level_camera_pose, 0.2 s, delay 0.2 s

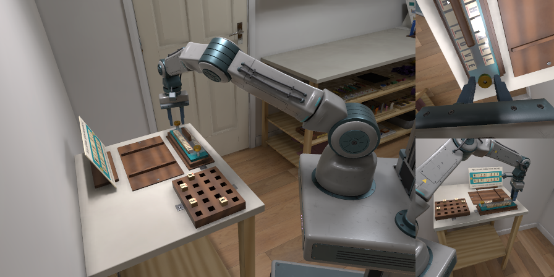R -171 544 1070, -1 100 -1, -98 -1 -19, 35. Base. Camera 615, -4 51 86, 100 8 0
R457636517499600499402499481035 B500500500

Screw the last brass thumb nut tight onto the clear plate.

R457636517500600499450499413035
